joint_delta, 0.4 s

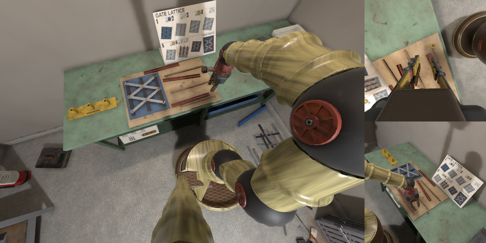R joints 3 -18 34 111 0 40 92, 479 -20 110, 22 -1 -98, -97 8 -22, 31. Torso joints 29. Base. Camera 29 188 714, 36 -2 -93, -6 -100 0

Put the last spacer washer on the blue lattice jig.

R543568502464495570569500 B500500500
